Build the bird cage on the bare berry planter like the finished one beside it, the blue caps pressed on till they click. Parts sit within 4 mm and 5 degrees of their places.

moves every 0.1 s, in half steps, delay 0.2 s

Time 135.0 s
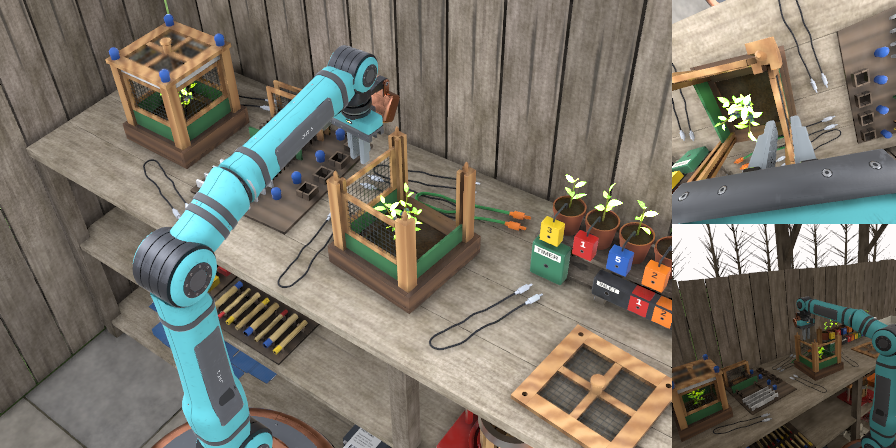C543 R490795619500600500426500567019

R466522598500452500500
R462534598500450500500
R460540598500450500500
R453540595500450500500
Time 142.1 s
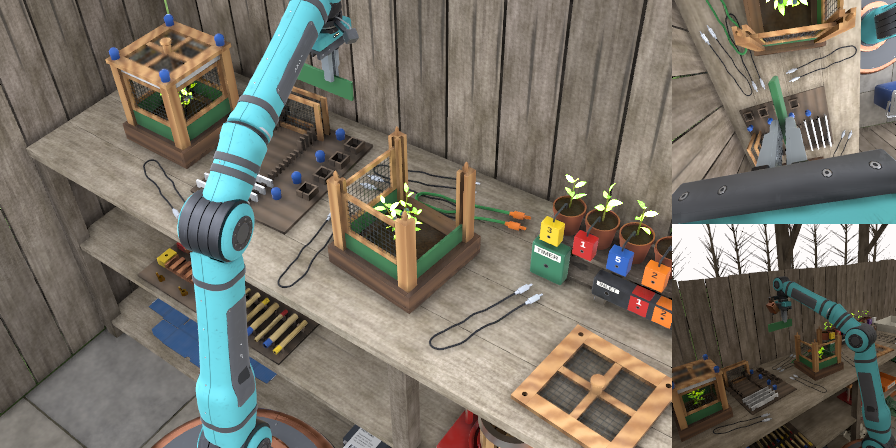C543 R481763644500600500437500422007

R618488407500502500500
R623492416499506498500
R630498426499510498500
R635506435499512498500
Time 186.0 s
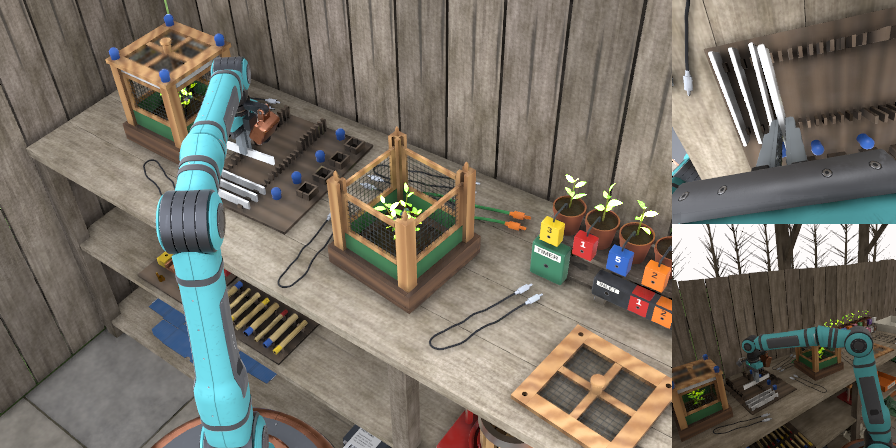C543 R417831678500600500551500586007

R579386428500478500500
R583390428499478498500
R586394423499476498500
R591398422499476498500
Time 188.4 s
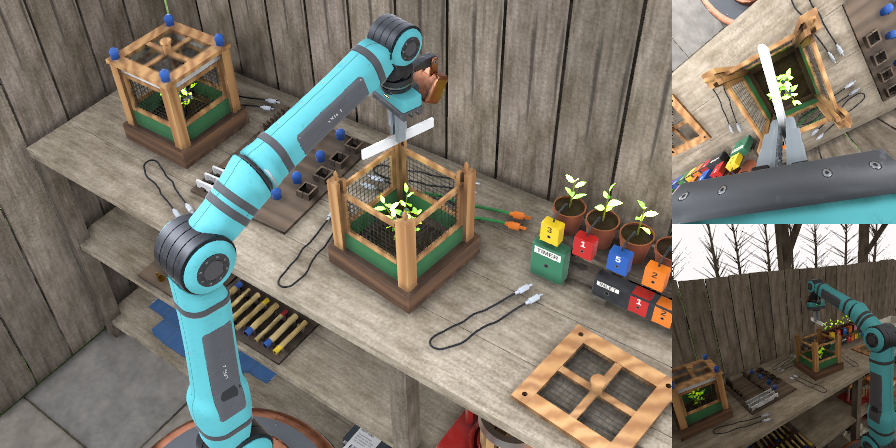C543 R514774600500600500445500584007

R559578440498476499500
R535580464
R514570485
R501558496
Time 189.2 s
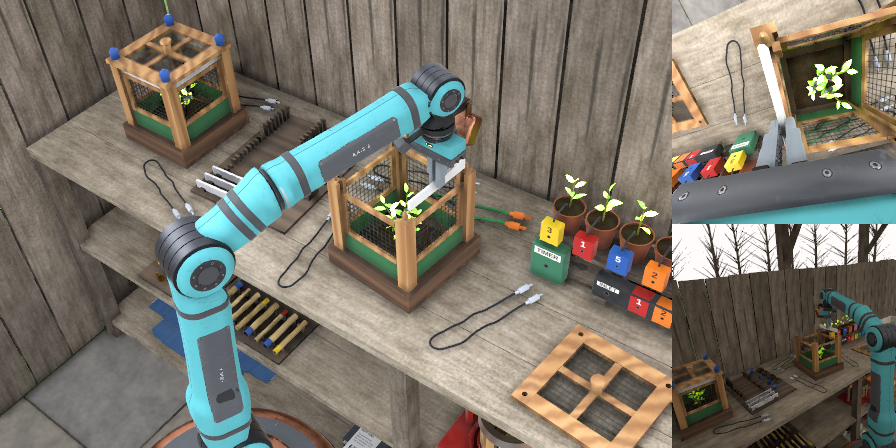C543 R530793584500600500429500571007

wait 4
R494498500
hold
hold
hold
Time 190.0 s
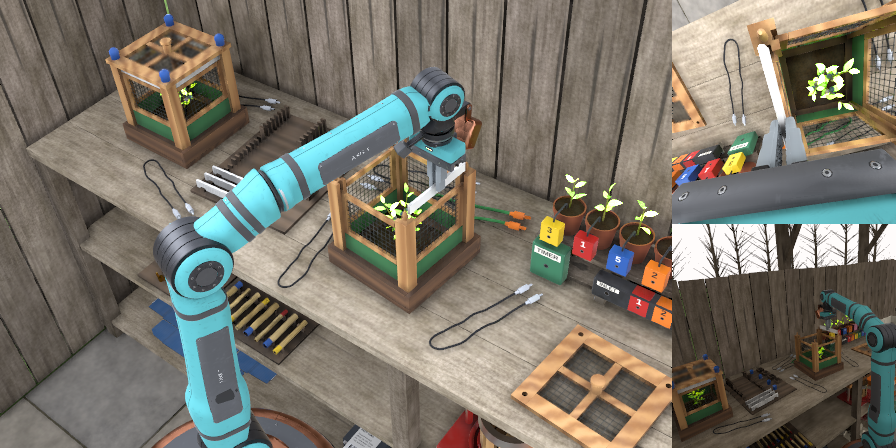C543 R530794584500600500429500571007

hold
R497498500
R497500500
R497504500
R497508500
R497510500
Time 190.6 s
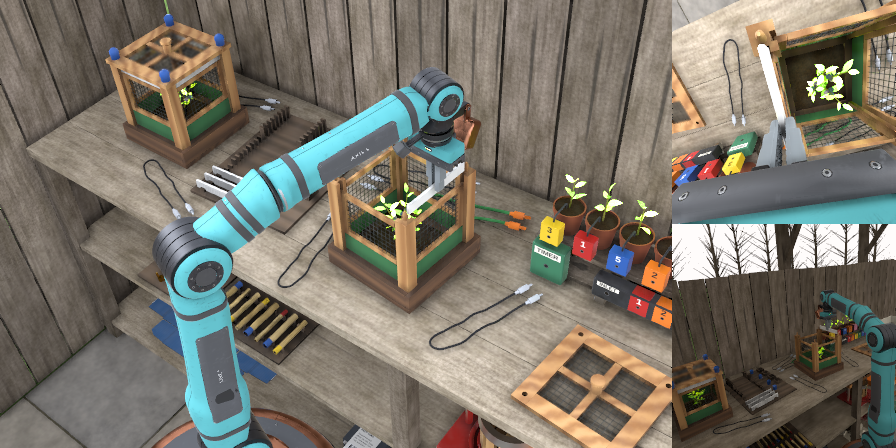C543 R530794584500600500429500571007

R497512500
R499512499
R497514497
R497514497
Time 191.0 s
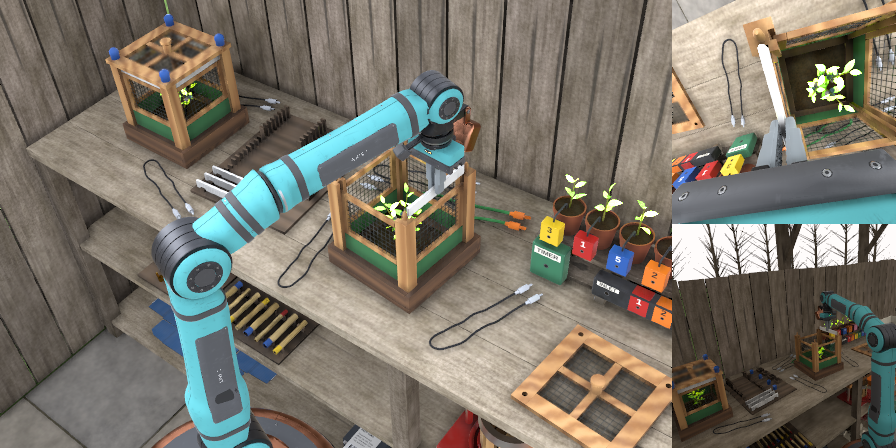C543 R530796584500600500429500571007

R496514499
R497514500
R497512500
R497514500
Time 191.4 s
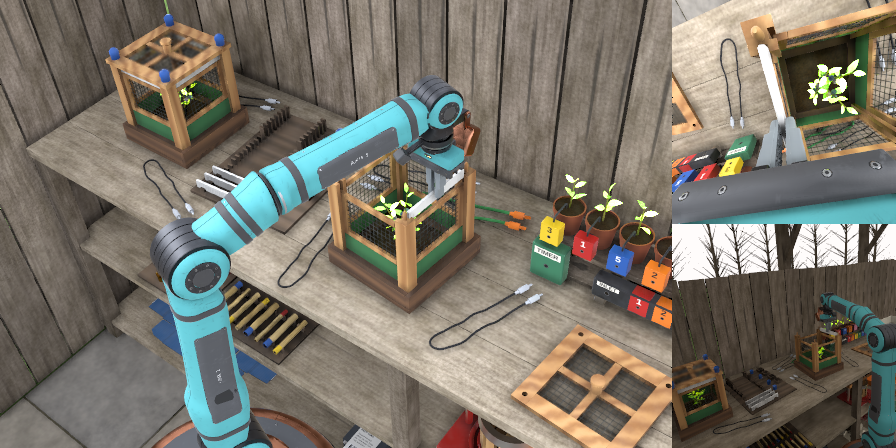C543 R529798584500600500429500571007

R499514499
R499514499
R499512499
hold
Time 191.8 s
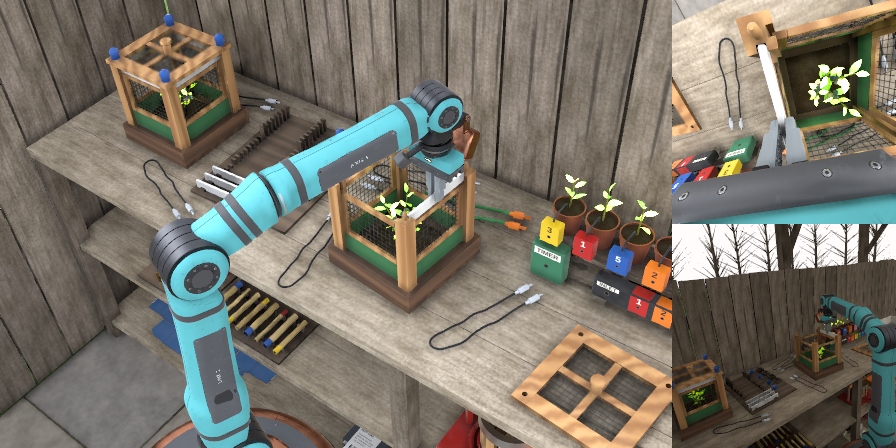C543 R529801584500600500429500571007

hold
hold
R497500500500500500512
hold
hold
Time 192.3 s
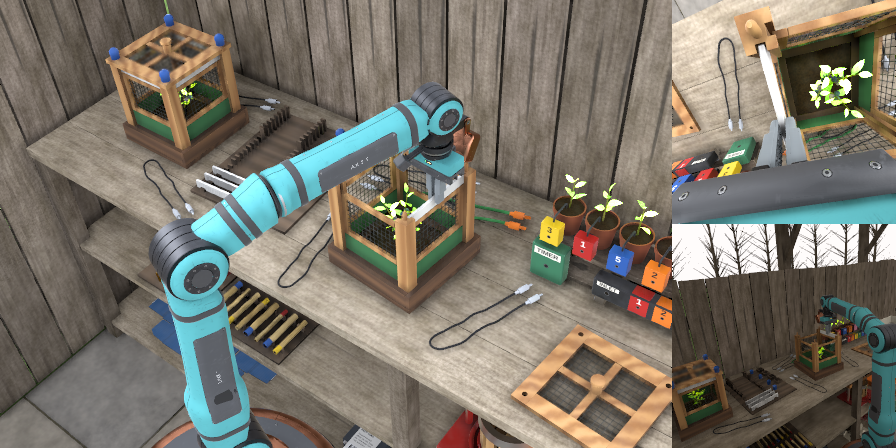C543 R529802584500600500429500571007

hold
R497490500
R499472499
R496446501
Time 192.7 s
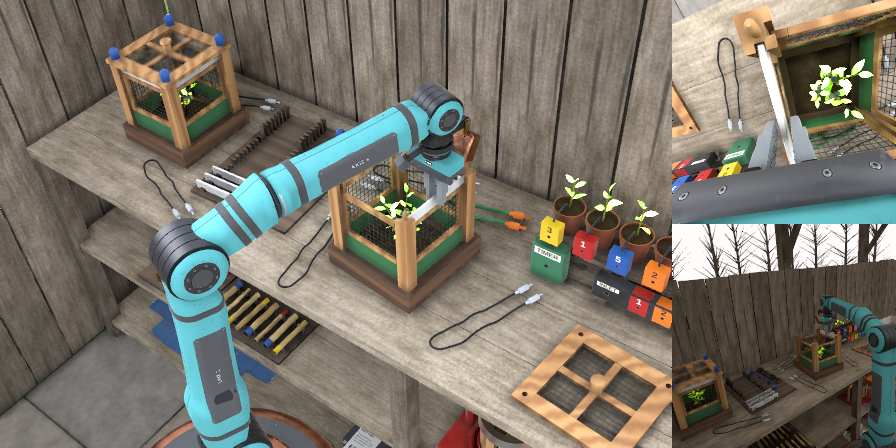C543 R529802584500600500429500571019

R493414504
R477398517500504500500
R451408541500514500500
R424434565500526500500
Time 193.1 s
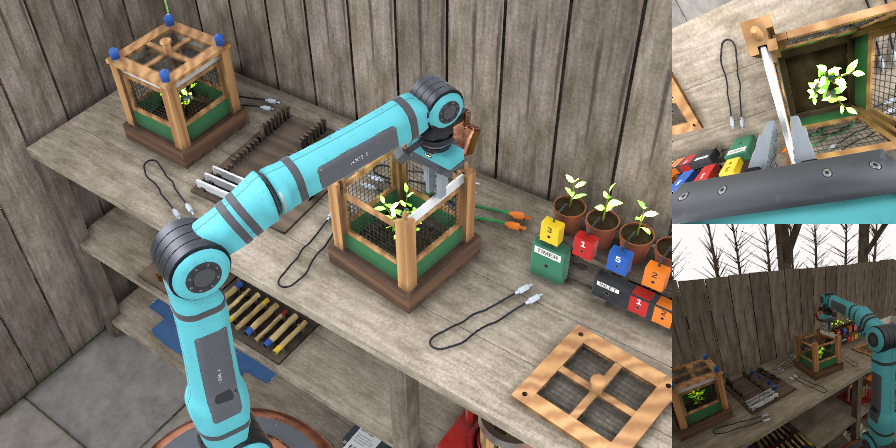C543 R529794584500600500429500571019

R403470584500532500500
R394498593500534500500
R391520594500534500500
R390532593500536500500
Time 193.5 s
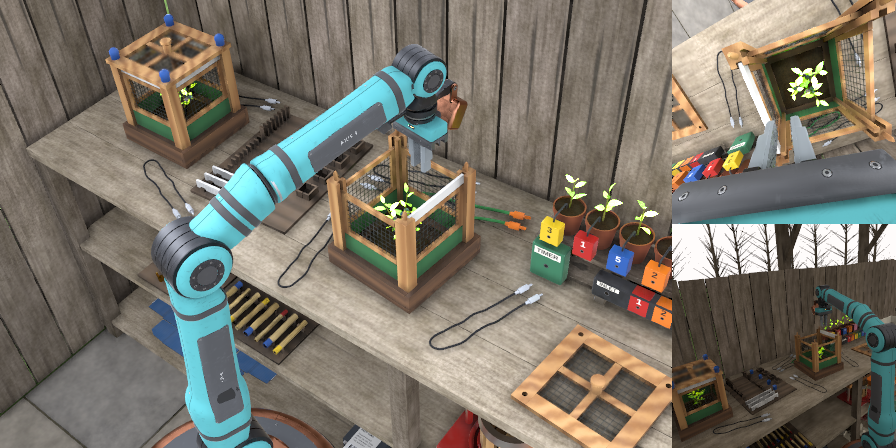C543 R518784594500600500439500579019

R389538592502538501500
R389542590502540501500
R386544587502542501500
R388546585502544501500
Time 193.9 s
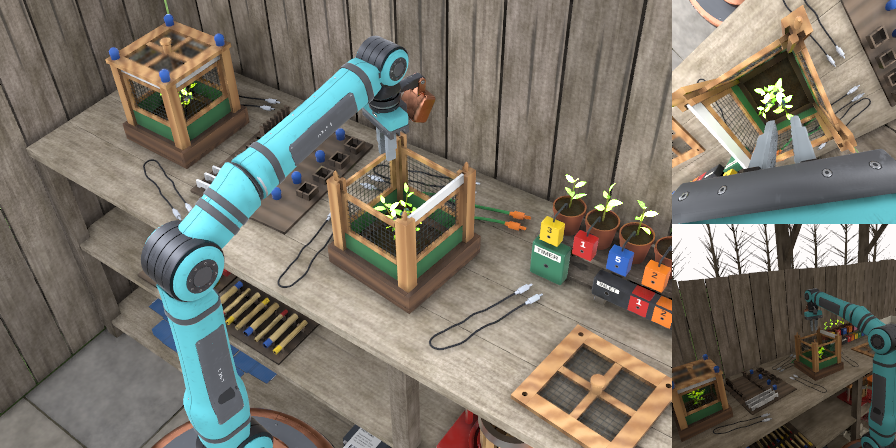C543 R503788607500600499453501589019

R388550583502544501500
R388552582502542501500
R387554581502540500500
R387554580502540500500
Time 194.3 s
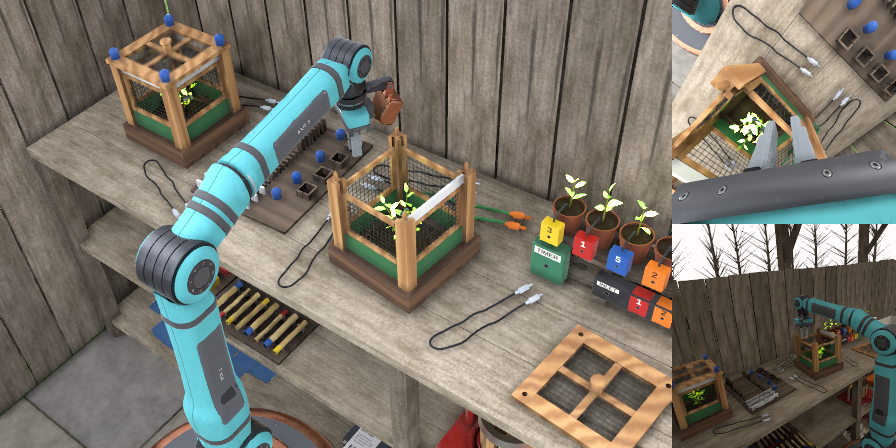C543 R486796621500600500475500597019

R388556579502540500500
R389556579500540502500
R390558577500542502500
R388560577500542502500
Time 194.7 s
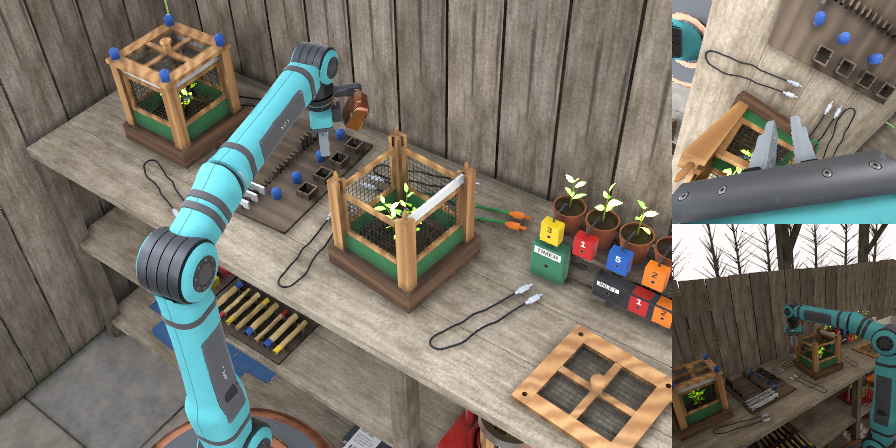C543 R466805636501600500500500600019

R388562576502544500500
R388562575502542500500
R391562576502540502500
R392566575501534502500
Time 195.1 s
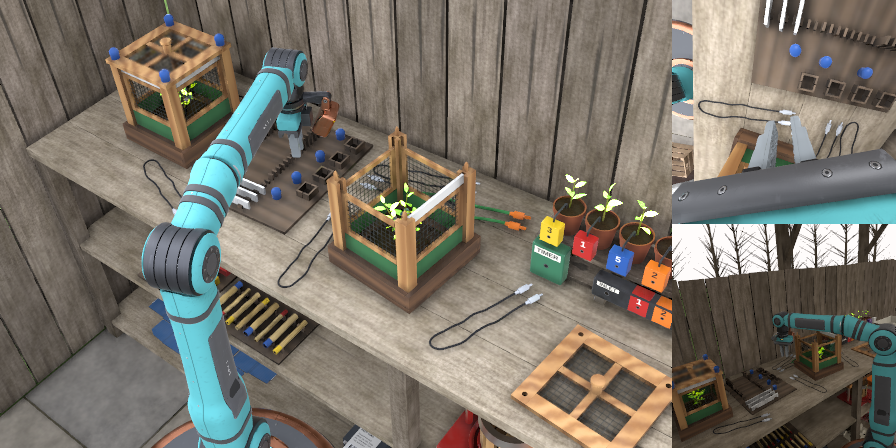C543 R448815648501600500523500597019

R393568573501532502500
R392570571501528502500
R393570570501524502500
R395572568501520502500
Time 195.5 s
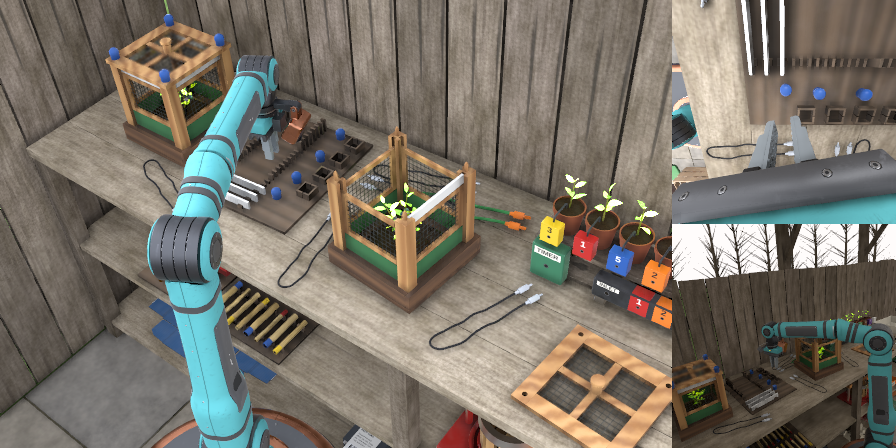C543 R431826660500600500542500591019

R403572564501518502500
R416568554501518502500
R437558539501518502500
R458542524500514500500
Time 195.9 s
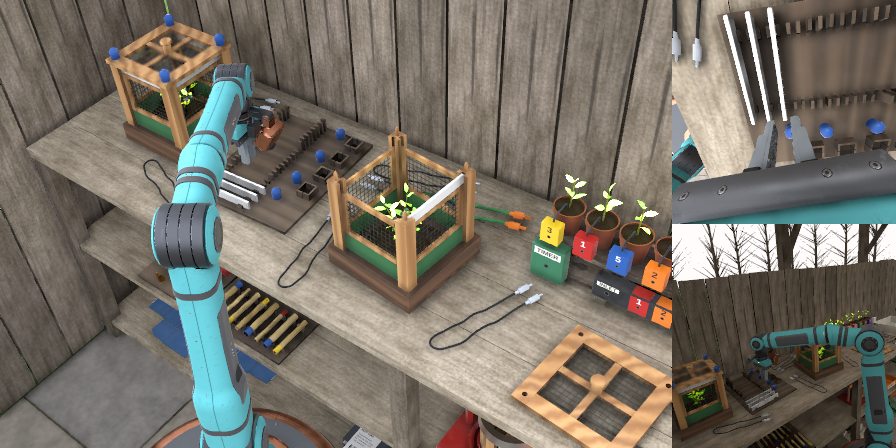C543 R415837671500600499552500586019

R479524512
hold
hold
hold
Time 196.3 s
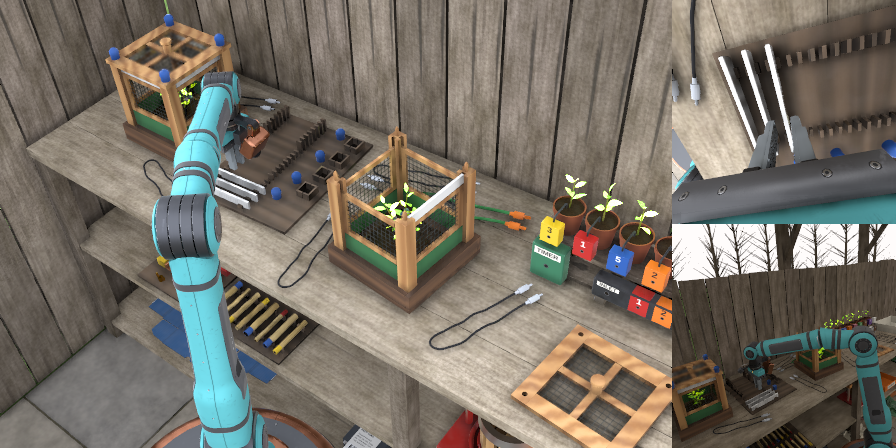C543 R408844676500600499558500582019

hold
hold
hold
R504496495
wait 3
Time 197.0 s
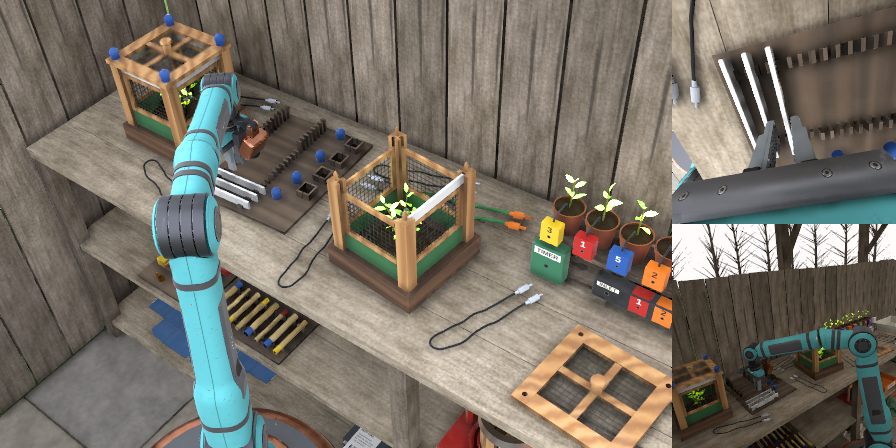C543 R408844676500600499558500581019

hold
R499512498
R497528500
R494548502
R494558502
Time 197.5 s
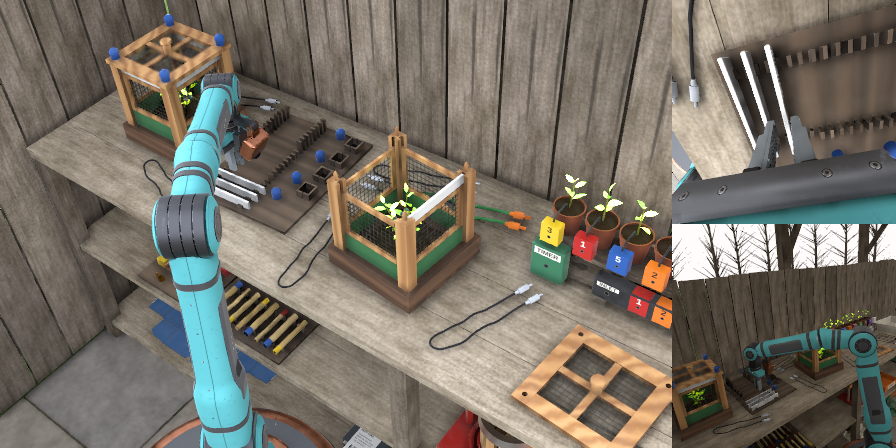C543 R408846676500600499558500581019

R496556501
R497546500
R499526498
hold
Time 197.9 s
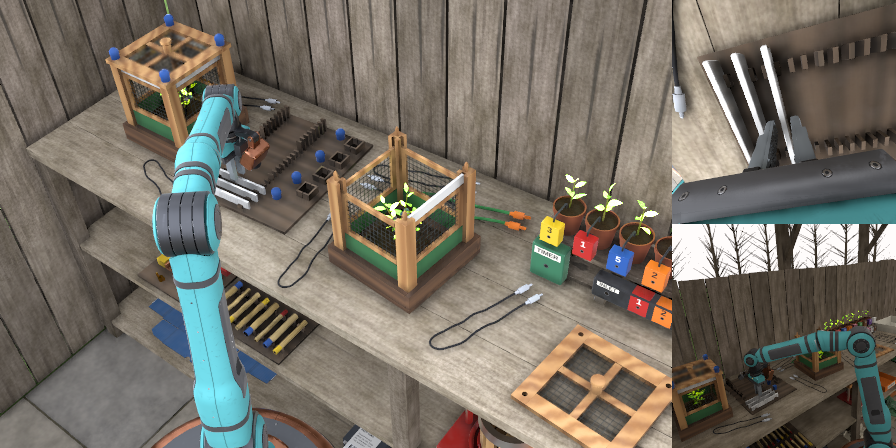C543 R407855676500600499558501581019

R500502497
hold
hold
R500496497503500500481
hold
